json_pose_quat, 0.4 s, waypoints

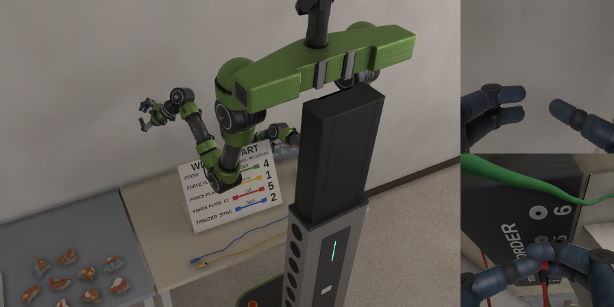R 508 -58 69, 6 50 -87, -99 10 -1, 0, tips 0 -5 125, 12 -1 126, -12 14 130. L 621 388 432, 83 43 -35, -55 55 -63, 22, tips 0 20 129, 12 -19 131, -12 -19 130. Base. Camera -890 757 1487, 68 -35 -65, -48 -88 -3
{"right": {"position": [0.508, -0.058, 0.069], "rotation": [0.194, -0.648, 0.716, 0.172], "gripper": 0.000, "thumb": [0.000, -0.005, 0.125], "index": [0.012, -0.001, 0.126], "middle": [-0.012, 0.014, 0.130]}, "left": {"position": [0.621, 0.388, 0.432], "rotation": [0.565, -0.470, 0.674, -0.076], "gripper": 0.022, "thumb": [0.000, 0.020, 0.129], "index": [0.012, -0.019, 0.131], "middle": [-0.012, -0.019, 0.130]}, "base": [0.000, 0.000, 0.000]}

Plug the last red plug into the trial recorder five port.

{"right": {"position": [0.504, -0.059, 0.057], "rotation": [0.188, -0.649, 0.717, 0.173], "thumb": [0.000, 0.008, 0.115], "index": [0.012, -0.007, 0.122], "middle": [-0.012, -0.006, 0.121]}, "left": {"position": [0.622, 0.388, 0.432], "rotation": [0.564, -0.470, 0.675, -0.076], "thumb": [0.000, 0.021, 0.130], "middle": [-0.012, -0.020, 0.130]}}
